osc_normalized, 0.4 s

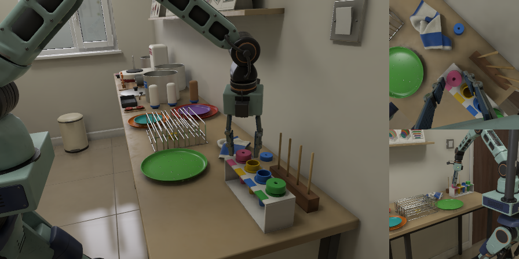R 612 -22 119, 10 15 -98, 85 -52 0, 55. Base. Camera 284 -669 466, 26 89 -37, 95 -30 -5

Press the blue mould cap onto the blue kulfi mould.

[0.134, 0.171, 0.037, 0.063, -0.101, -0.231, 0.18, 0.000, 0.000, 0.000]
